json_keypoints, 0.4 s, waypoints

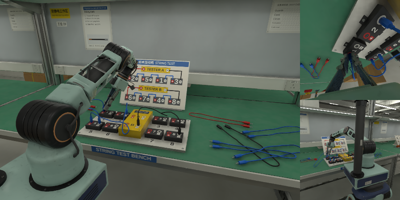R 572 224 912, -44 36 -82, -62 -78 -1, 12. Base. Camera -270 -392 1357, 86 35 -37, 38 -93 -1
{"arm": {"points": [625.7, 180.5, 1010.6, 582.4, 236.2, 912.2, 562.5, 211.2, 912.0]}, "base": [0.0, 0.0, 0.000]}

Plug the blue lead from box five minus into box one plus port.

{"arm": {"points": [624.7, 181.9, 1013.0, 578.2, 232.4, 914.0, 565.2, 216.2, 914.0]}}
